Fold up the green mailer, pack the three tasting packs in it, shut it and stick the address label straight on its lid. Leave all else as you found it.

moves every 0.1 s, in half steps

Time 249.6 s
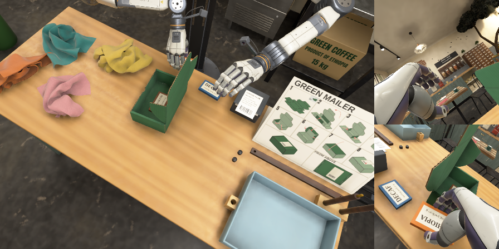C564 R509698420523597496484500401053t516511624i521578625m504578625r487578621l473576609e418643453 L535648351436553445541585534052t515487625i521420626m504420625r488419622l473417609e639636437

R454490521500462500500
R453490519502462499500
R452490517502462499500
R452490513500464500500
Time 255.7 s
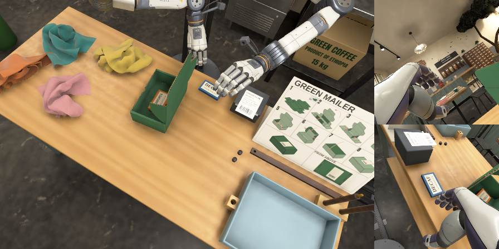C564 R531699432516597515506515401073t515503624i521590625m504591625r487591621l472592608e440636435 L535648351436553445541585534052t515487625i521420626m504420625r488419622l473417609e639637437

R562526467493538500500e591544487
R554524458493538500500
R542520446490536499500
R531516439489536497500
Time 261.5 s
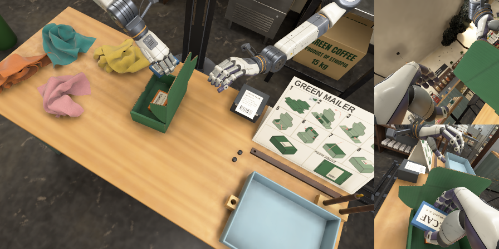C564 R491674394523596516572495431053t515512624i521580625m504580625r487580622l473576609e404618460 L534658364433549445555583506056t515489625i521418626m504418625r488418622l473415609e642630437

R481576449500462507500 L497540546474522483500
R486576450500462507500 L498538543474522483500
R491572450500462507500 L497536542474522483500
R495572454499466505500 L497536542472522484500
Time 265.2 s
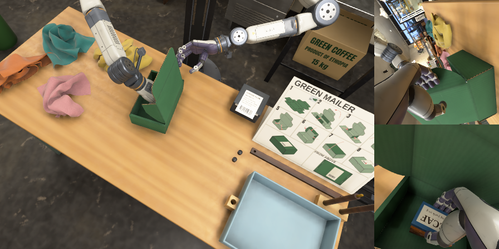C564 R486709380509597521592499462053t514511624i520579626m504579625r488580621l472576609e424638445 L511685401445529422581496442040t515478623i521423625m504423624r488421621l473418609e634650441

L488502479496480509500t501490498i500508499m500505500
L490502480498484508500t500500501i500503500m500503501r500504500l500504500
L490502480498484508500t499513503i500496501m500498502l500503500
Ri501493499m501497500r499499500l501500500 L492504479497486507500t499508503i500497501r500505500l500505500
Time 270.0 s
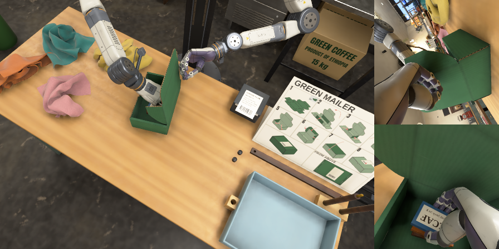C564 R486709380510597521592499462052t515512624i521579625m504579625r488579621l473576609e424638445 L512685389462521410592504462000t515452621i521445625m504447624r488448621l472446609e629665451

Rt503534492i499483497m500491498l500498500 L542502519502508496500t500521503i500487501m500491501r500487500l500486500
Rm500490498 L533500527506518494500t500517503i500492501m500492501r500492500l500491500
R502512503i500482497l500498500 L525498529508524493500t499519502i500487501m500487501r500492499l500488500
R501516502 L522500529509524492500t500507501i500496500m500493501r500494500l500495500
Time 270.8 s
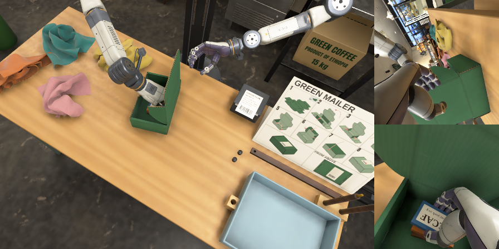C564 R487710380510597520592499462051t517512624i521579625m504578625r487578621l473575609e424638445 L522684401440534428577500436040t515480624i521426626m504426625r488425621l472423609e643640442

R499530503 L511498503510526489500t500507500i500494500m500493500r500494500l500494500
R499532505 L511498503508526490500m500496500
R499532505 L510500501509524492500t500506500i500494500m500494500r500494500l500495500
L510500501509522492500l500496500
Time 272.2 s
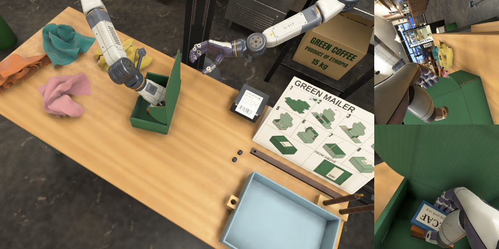C564 R487710380510597520592498462051t517512624i521578625m504578625r488578621l473575609e425639445 L523684404429545445561498420056t515489624i521418626m504417625r488417621l472415609e638620431

L454504509499500494500
L454504509497498490500
L453504507493492485500
L454504505491486485500
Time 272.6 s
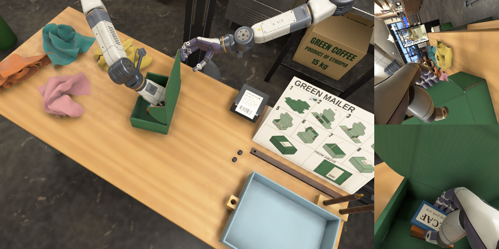C564 R487710380510597520592498462051t517512624i521578625m504578625r488578621l473575609e425639445 L513685407434548442562491422056t515489624i521418626m504417625r488418621l472415609e629618424

L454506502489482486500
L460508499488478491500
L465510496486474499500
L472510492486472508500t500499500i500501500m500501500l500501500e491586512
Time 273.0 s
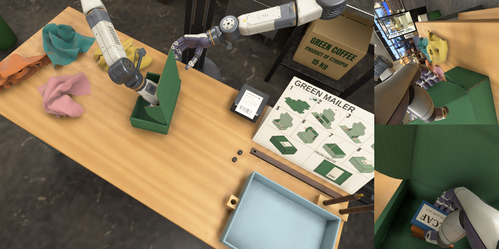C564 R487710380510597520592498462051t518512624i521578625m504578625r488578621l473575609e425639445 L505685407447545428573481434056t515489624i521418626m504417625r488419621l472415609e620620420

L477508486487472513500r499498501
L482508483486472515500t501496500r499500501l500502500
L485506479489472516500t501491500i500503500m500502500
L490506480492476514500t501489499i500505499
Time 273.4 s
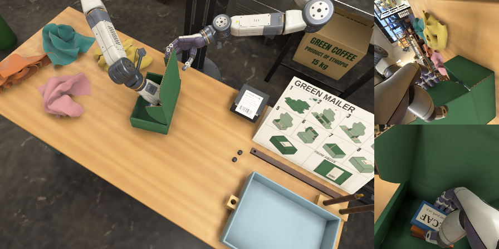C564 R487710380510597520592498462051t518512624i521578625m504578625r488578621l473575609e425639445 L502686404459533415586484452051t515485624i521419626m504419625r487420622l473417609e620640426

Lt500502500i500501500r500499500
hold
hold
hold
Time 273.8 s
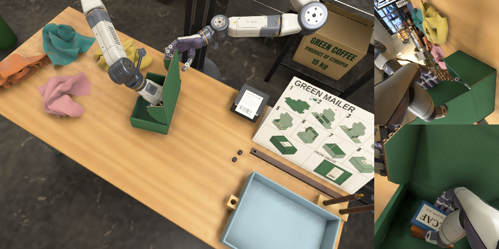C564 R487710380510597520592498462051t518512624i521578625m504578625r488578621l473575609e425639445 L502686403463530412589486457051t515486624i521420626m504420625r488419622l473417609e619644427

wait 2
L499504491
L498506489
Lr500499500
hold
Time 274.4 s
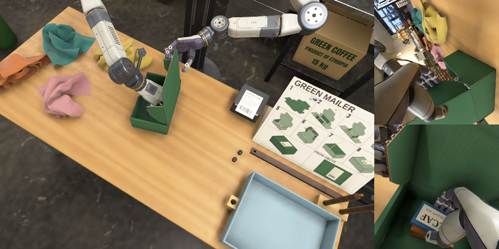C564 R487710380510597520592498462051t518512624i521578625m504578625r488578621l473575609e425639445 L502686403463530412589486457051t515486624i521420626m504420625r487419622l473417609e619644428

hold
L495502480498490508500t500497500i500502500m500501500r500502500l500502500
L492502467498480515500t500492500i500504500m500502500r500505500l500505500
L493504469497480514500t501485498i499508499m500504499l500504500
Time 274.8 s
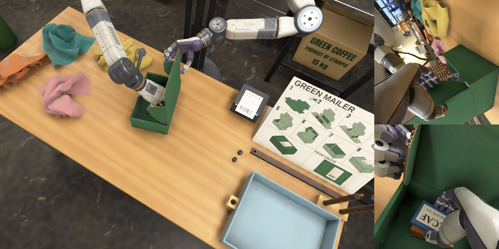C564 R487710380510597520592498462051t518512624i521578625m504578625r488578621l473575609e425639445 L501686399468527409593491465044t515482624i521423626m504421625r487421622l473421609e619649430

L497504472495484510500t501485498i499509499m500505500r500506500l500505500
L499504475496488509500t501482496i500510498m500507499r500506500l500505500
L499504475498490508500t501484496i500508498
L499502475499492505500t501484496i500509499m500509499l500506500
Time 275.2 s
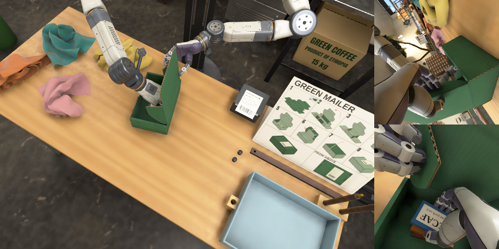C564 R487710380510597520592498462051t518512624i521578625m504578625r488578621l473575609e425639445 L501686395475523406596496473022t516468621i521435623m504427625r488426622l473426609e617656434

L499502475498492504500i500506499m500508499r500505499l500505500
L501502474499494505500i500506499m500509498r500503499l500505500
L500502477500494504500t500491498i500507499m500507499r500503499l500505500
L501502478t500491498i500506499r500502500l500504500
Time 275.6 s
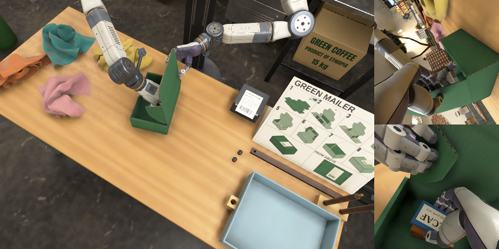C564 R487710380510597520592498462051t518512624i521578625m504578625r488578621l473575609e425639445 L502686392479521405597499478007t517461620i521441623m504436623r488430621l473433609e617658435

L502502480t500492498i500506499l500504500
L502504480t500492498i500505499m500503500l500504500
L502504480i499506499m500503500r500502500
L504504479500500500500t500492498i499507498m500503500l500503500
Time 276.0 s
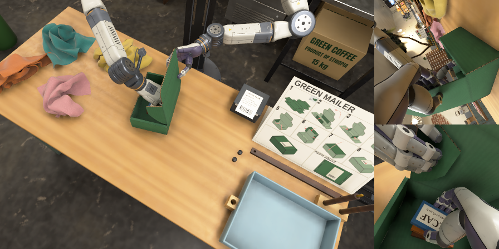C564 R487710380510597520592498462051t517512624i521578625m504578625r488578621l473575609e425639445 L503686391478521405597499478004t516459621i521442623m504439624r488432621l473437610e617658435

L504504476m500503500
R498532504 Lt500490497i500507498r500501500
Li500508498r500501500l500502499
Lt501489496m501503499
Lr500501500
hold
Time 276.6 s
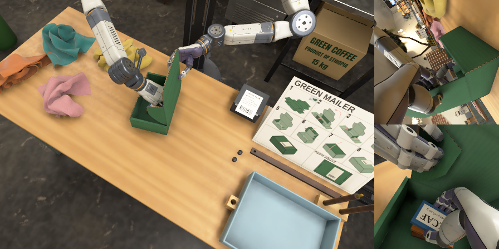C564 R487710380510597520592498461051t518512624i521579625m504578625r487578621l473575609e425639445 L503686390478521405597499477003t516460622i521443624m505440624r488434621l473439609e618657435

hold
Rt500537491i500481497r500496500 L500504488t500494498i500504498m500502499l500500501
Rm500490498 L501504495t500499500i500501500m499500500l500501500e501496497
L502504499t500502500i500498500m500498500r500497500l500498500
L500504504t500501500i500499500m500499500r500501500l500499499
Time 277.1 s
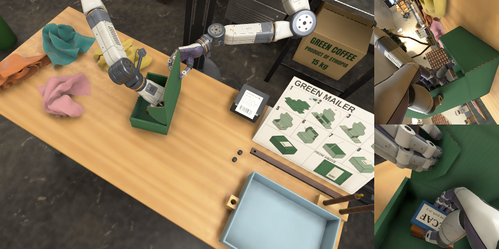C564 R487710379510597520592498462051t518512624i521579625m504578625r487577621l473575609e425639445 L504686391479521405598499478007t516462622i521441624m504439624r488433621l473439609e618657435

R497532507 L499504510t500502500i500498500m500497500r500498500l500496500
L499504514t500498499i500501500m500500499r500501500l500499500
L500504519t500507500i500493500m500493500r500495500l500491500
L500502523t500510501i500491501m500493501r500497500l500491500
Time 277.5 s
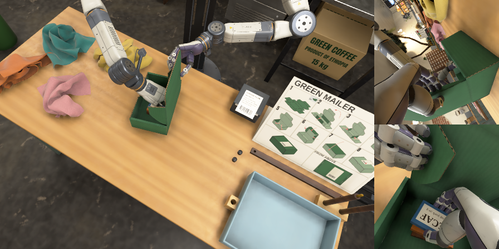C564 R487710379510597520592498462051t518512624i521578625m504578625r487577621l473575609e425639445 L504686395478521405597499478018t515468623i521436624m504433624r488431621l473432609e618658436

L500502528t500515502i500488501m500489501r500495501l500490500
R497530507 L501500532m500491501r500496501l500494500
R497524507 L503498547t500507501i500495500r500495500l500495500e506508510
R497516507 L508494556503500501500t500493500i500505500m500504500r500505500l500505500
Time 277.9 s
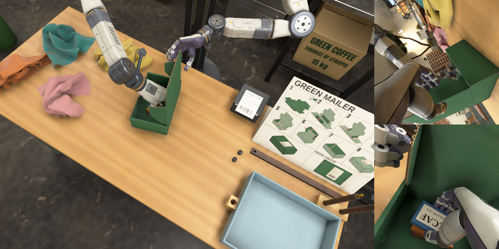C564 R487710380510597520592499462051t518512624i521579625m504578625r487578621l473575609e425639445 L505685404478521405597499478040t515480625i521426625m504423625r488426622l473424609e619660438

R497508507 L519492535512500509500t500493500i500504500m500505500r500505500l500506500
R497502507t500529495i499485498m500493499r500497500 L528492504523500519500i500504500m500505500r500505500
R498500504t500510499i500495499m500497499r500499500 L530492489531500524500t500495500i500505500m500505500r500505500l500505500
R498500504t500499500i500501500m500501500r500501500l500501500 L529492487531500524500m500505500r500505500l500505500
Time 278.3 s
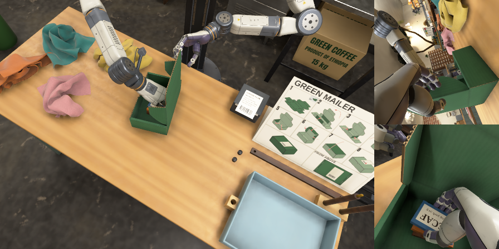C564 R487709380510597521592499462053t518512624i521580625m504579625r487578621l473575609e424638445 L510684406475534410596516479025t515472625i521433625m504431625r488434622l473432609e627659442

R497498502t500497500i501503500m500503500r500503500l500504500 L527492486531498524500t500496500i500505500m500505500r500505500l500505500
R496492500t500496500i500504500m500504500r500505500l500506500 L524492486531498524500t500496500i500505500m500505500r500505500l500504500
R491466501t499492500i500509500m500509500r500509500l500515500e487478498 L523492484531500524500t500496500i500505500m500505500r500505500l500504500
R488438503t498495500i500506500m500506500l500512500e476462503 L521494480531500524500t500496500i500505500m500505500r500505500l500504500
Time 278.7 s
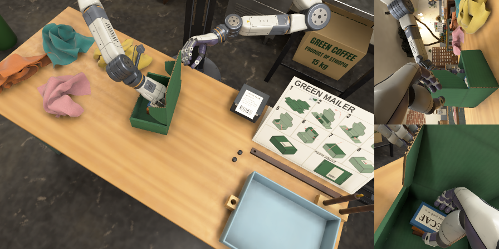C564 R485704380509597521592500462067t517505624i521587625m504586625r487586621l473588609e422636446 L515683403468549419592536485014t515467625i521439625m504437625r488440622l473438609e634657446

R480424505t498498500i500503500l500506500e468460510 L518494480531500524500t500495500i500505500m500505500r500505500l500504500
R476422507t498508500i500493500m500493500r500493500l499493500e467462515 L515494479530500522500t499495500i500505500m500505500r500505500l500504500
R483416510489498497500t499514500i500488500m500488500r500487500l499488500e460460522 L513496478530500522500t499495500i500505500m500505500r500505500l500504500
R491406512477494497500t499513500i500488500m500488500r500488500l499489500 L512496477531500524500t500495500i500505500m500506500r500505500l500504500
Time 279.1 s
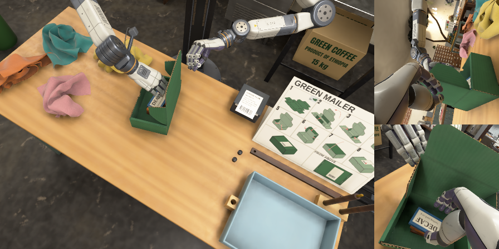C564 R482687382510598516593497463051t515514624i521579625m504579625r487578621l472580609e415628449 L518682399459560431585552495002t515461625i521445626m504443626r487446622l473443609e638655449

R496402512473494498500t500511500i500488500m500488500r500488500l500489500 L509496476531500524500t500495500i500505500m500506500l500504500
R495400508473494498500t500510500i500495500m500495500r500495500l500495500 L508494474529500525500t500497500i500503500m500503500l500504500
R497402502476494498500t500504500i500495500m500495500r500495500l500495500 L504496472529500525500t501490497i499506498m500502499
R498404497477494500500t500503500i500496500m500497500l500497500e480460517 L503498470531500524500t502478491i499512495m500505497
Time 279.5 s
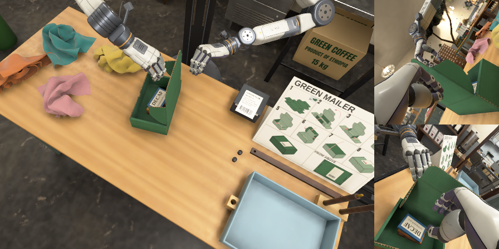C564 R481666383510599497594490468032t515523624i521571625m504570625r487570621l472572609e407620456 L519681394448566446575566508000t515457624i521448626m504448625r488449622l473447609e639656451

R504404495476494503500i500498500m500498500e486456511 L499498468531500524500t503475489i499514494m500506497
R514404492474494504500t501510498i500495499m501497499 L499498468531500524500t502485494i499510496m500503498
R534416487475494506500t500503500i500498500m500499500 L497498469530500522500t502496499i499505499m500501500
R553432480479494508500t500507498i500495499m500497499 L497500464530500522500t501500499i499503499m500499500
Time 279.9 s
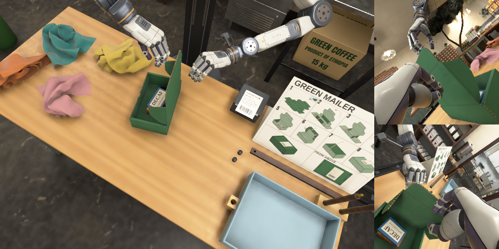C564 R485647380507598479596488474023t516529624i521566625m504567625r487569621l473570609e406612456 L518680388437567461563574524000t514455624i522447626m504448625r488449622l473447609e636657449

R574466476483494510500t499496501i500502501m500501501 L495500461531500524500i499503499m501500500
R582498476489496509500i500502500m500501500e546482449 L494502459531500524500m500501500
R557508486493498504500 L493502457531500524500m500501500
L491502459531500524500i500503499
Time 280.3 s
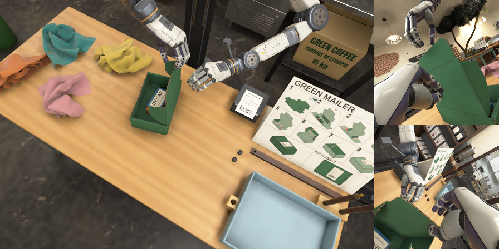C564 R498645375502596473597491478027t515526624i521568625m504568625r487569621l473570609e413608447 L516681380425562476550576541000t514457624i521448626m504449625r488449622l473447609e632658446

L489502458530500522500
R497500502500500500500 L487504459530500522500
L491506454531500524500
L496508455528498523500
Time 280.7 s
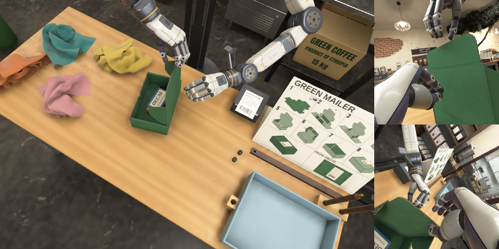C564 R498645376502596472597491478028t515525625i521568625m504568625r487569621l473570609e414608447 L513681371416553490538572558000t514457624i522448626m504449625r488449622l473447609e625658441

L499504471517498513500
L498500492505500504500
R498500501 L498500501500500500500
hold
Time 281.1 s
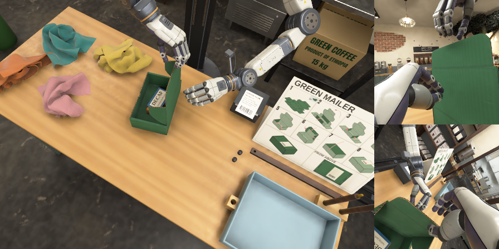C564 R498645376502596472597491478028t515525625i521568625m504568625r487569621l473570609e414608447 L513681369414550492535571562000t514457624i522448626m504449625r488449622l473447609e622658439

R499504498t500503500i500497500m500497500r500497500l500497500
R503520493t501507499i500498500m500499500 L494500501
R504538488501502502500t500503500i500498500m500497500 L486500504
R508548486t501506499i500498500m500499500 L481498504
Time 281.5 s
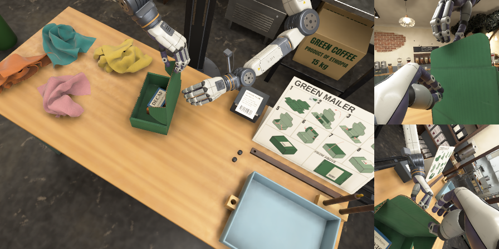C564 R498650374501596473597492477021t515530624i521566625m504566625r487566621l473568609e414610446 L511681369414550492535571562000t514457624i522448626m504449625r488449622l473447609e622659439

R508544486499500503500t500499500i500501500m500501500 L483498503
R506528491499500503500t500498500i500500501m500499500 L489498502
R501512497m500499500
Ri500499500
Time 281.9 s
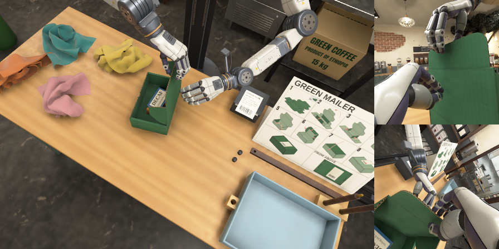C564 R499655372500596473597493477022t515529624i521565626m504565625r487566621l473568609e416613445 L509681370414550492535571562000t514457624i522448626m504449625r488449622l473447609e620659439

Rt500504500i500493499m500496500r500495500l500495500
Rm500496500
Rt500504500m500496500r500495500l500494500
Rt500504500i500496500m500495500r500495500l500494500
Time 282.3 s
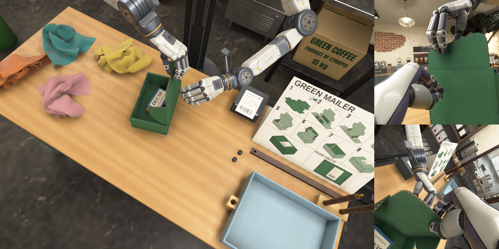C564 R499655373500596473597493477012t515533624i521559625m504561625r487561621l473562609e416613445 L509681370414550492535571562000t514457624i522448626m504449625r488449622l473447609e620659439

Ri500496500r500495500l500494500
Rt500504500i500496500m500495500r500495500l500494500
Rt500504500i500496500m500495500r500495500l500494500
Rt500504500i500496500m500495500r500495500
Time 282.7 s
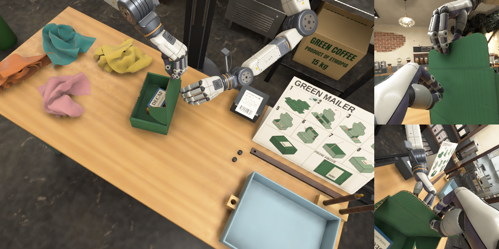C564 R499655373500596473597493477002t515537624i521554625m504554625r487554622l472554610e416613445 L509681370414550492535571562000t514457624i522448626m504449625r488449622l473447609e620659439

Rt500504500i500496500m500495500
Rt500506498i500497499m500499499r501497500l500498500
R500500500t502519492i499492496m500497497r501497499
Rt504531485i499486493m501494496r501495498
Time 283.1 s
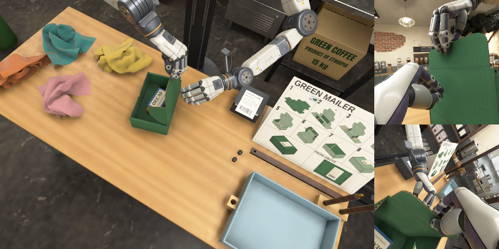C564 R499655373500596473597493477000t515539624i521552625m504553625r487553622l472552610e416613445 L509681370414550492535571562000t514457624i522448626m504449625r488449622l473447609e620659439

Rt504532483i499484492m501492496r501494497
Ri498483492m501491496l500499500
Rt504531484
Ri501481491r501497499
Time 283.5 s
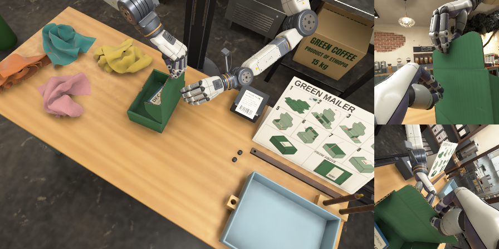C564 R499655373500596473597493477000t516541623i521553625m504552624r488550621l473551610e416613445 L509681370414550492535571562000t514457624i522448626m504449625r488449622l473447609e620659439

Rr500498499
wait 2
L499500503
L500498504
L500498504
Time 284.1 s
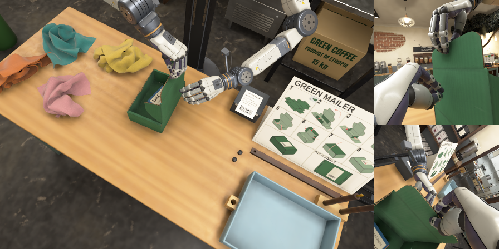C564 R499655373500596473597493477000t517541623i523553625m504552624r487550621l473551610e416613445 L509681370414550492535571562000t514457624i522448626m504449625r488449622l473447609e621660439

hold
L501500502
hold
hold
R492500502499500498500 L495500496500508500500
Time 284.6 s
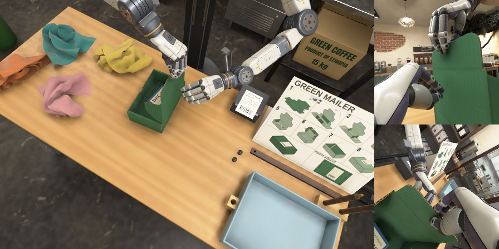C564 R499655373500596473597493477000t517541623i523553625m504552624r487550621l473551610e416613445 L509681371414550492535571562000t514457624i522448626m504449625r488449622l473447609e621660439

R484504508497500495500t501530484i497480490 L490500492500516500500
R477508509497502490500 L490498492500516500500
R477510509496502489500
R477512509493502485500
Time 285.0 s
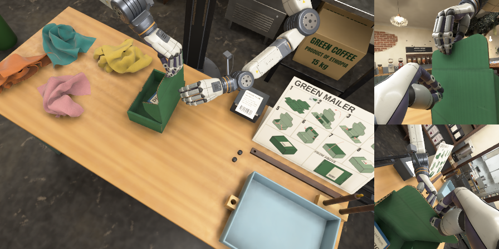C564 R496656374506595470596487476000t516541623i520553625m504552625r487550621l473551610e412615450 L508681370413550499540571558000t514457624i522448626m504449625r488449622l473447609e619655434

R479512508492502479500
R483514506491502473500
R484514505489500470500
R486516504488500468500
